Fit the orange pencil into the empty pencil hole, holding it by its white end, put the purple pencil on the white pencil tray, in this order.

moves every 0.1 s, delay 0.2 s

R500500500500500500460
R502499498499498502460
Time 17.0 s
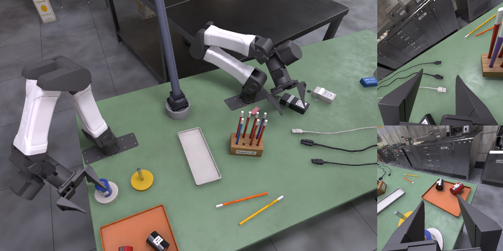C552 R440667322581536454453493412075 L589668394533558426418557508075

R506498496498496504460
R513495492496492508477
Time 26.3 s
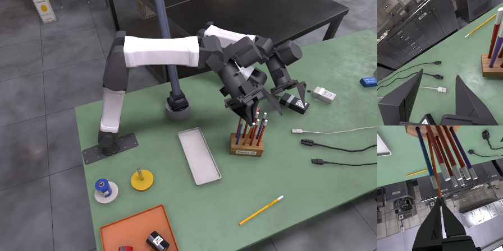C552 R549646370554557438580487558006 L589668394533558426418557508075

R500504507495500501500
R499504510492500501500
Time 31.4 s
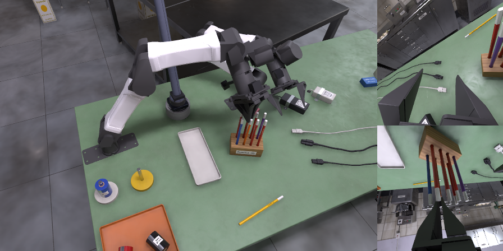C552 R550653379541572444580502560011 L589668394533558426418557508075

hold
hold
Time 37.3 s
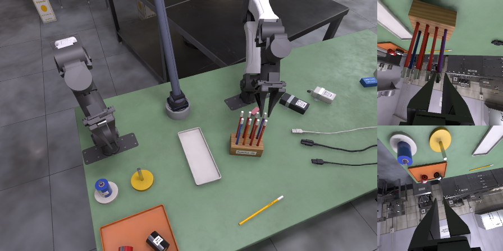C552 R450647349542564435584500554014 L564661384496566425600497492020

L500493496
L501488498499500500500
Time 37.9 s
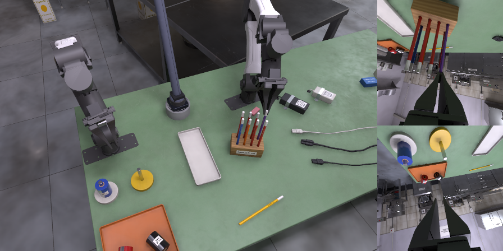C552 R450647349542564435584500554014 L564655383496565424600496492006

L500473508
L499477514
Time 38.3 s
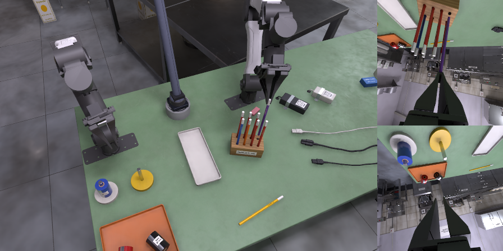C552 R450647349542564435584500554014 L564645385496565424600496491006

L471498515503498500500
L458503508506496500500
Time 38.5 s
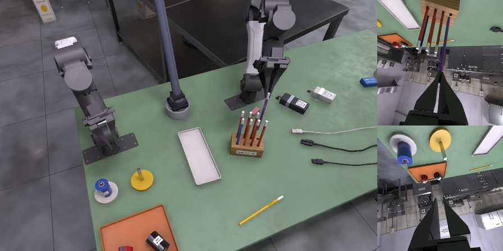C552 R450647349542564435584500554014 L562642389496565424600496491006

L449504500508494500500
L445507493511493500500
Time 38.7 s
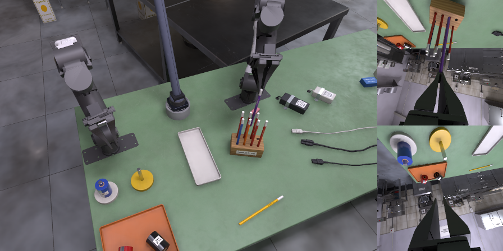C552 R450647349542564435584500554014 L556642391496567426600497492006

L443509488513493501500
L443511486513493503500
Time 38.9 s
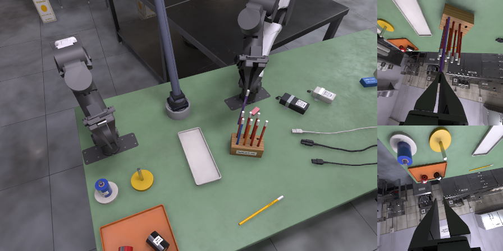C552 R450647349542564435584500554014 L546643390499571429600497495006

L444511483513492504500
L447510482513491504500
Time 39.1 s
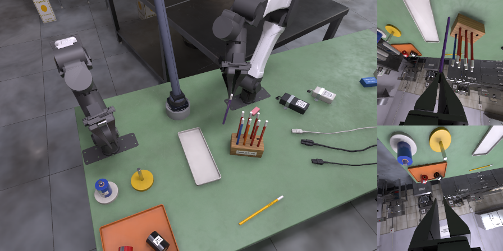C552 R450647349542564435584500554014 L535644388501576435600498500006

L451512482513492503500
L458516485512493501500
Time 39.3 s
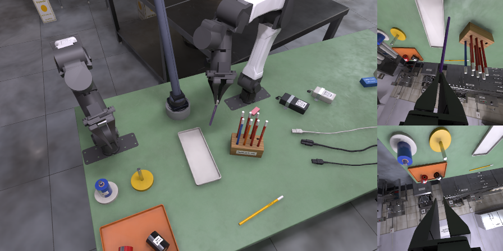C552 R450647349542564435584500554014 L525646385503581442600500505006

L470519489510495499500
L482520494508497498500
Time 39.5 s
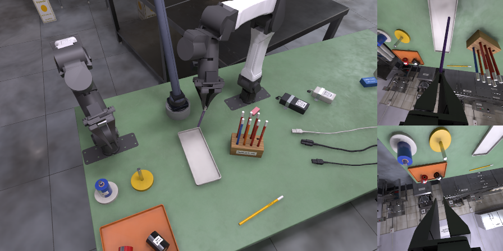C552 R450647349542564435584500554014 L516648381505586449599501511006

L491517497506499498500
L496513498504500498500
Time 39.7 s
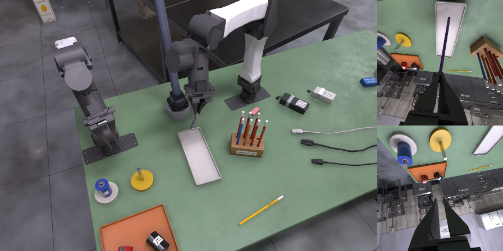C552 R450647349542564435584500554014 L511652380508589454599499514006

L497507500502500499500
L498503500
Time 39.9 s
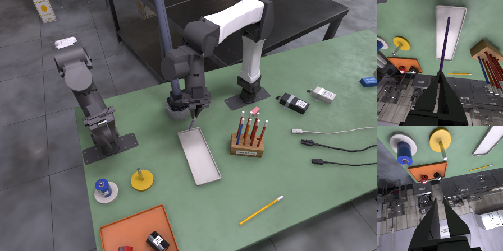C552 R450647349542564435584500554014 L510655379509590457599497514006

hold
L499501500
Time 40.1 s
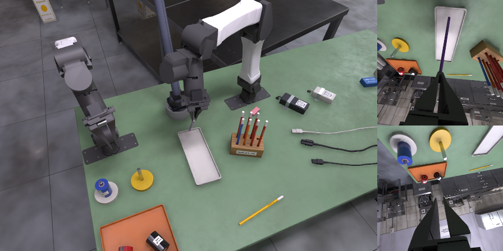C552 R450647349542564435584500554014 L510656379510590458599496514006

L500501500501500500509
L502504500
L505508500500500499500
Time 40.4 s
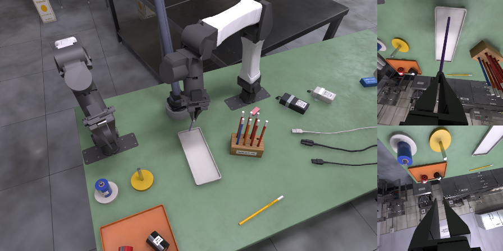C552 R450647349542564435584500554014 L510656379510590458599496515006

L508513496
L509515491499501499500
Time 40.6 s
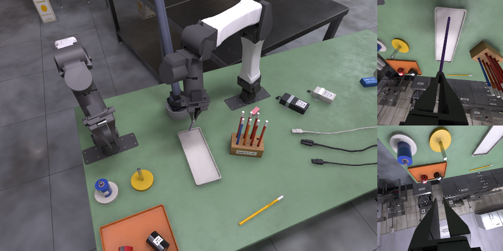C552 R450647349542564435584500554014 L510656379510591459599495515006

L509516483499501499500
L507516477
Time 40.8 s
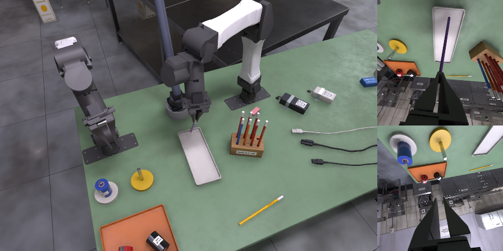C552 R450647349542564435584500554014 L511659379511590459599495515006

L506518474
L505521473501500500509
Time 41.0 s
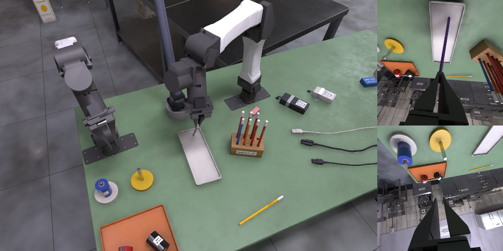C552 R450647349542564435584500554014 L513662376511590458599494514006

L505525474
L505528476
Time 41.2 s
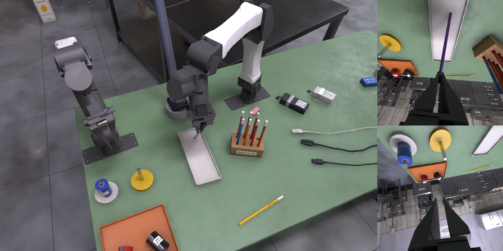C552 R450647349542564435584500554014 L514665371511590458599494514007

L505531480
L505533483
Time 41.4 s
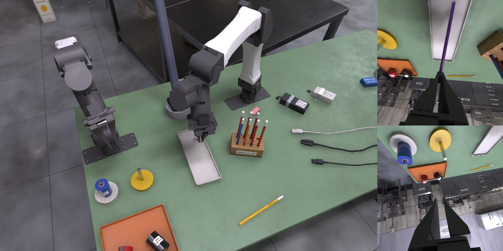C552 R450647349542564435584500554014 L515669366511590458599494514007

L504535487
L502535490
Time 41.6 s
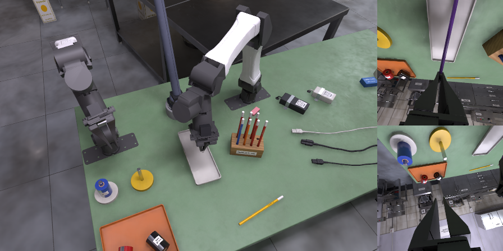C552 R450647349542564435584500554014 L516674362511590458599494515007

L501534493
L500532495
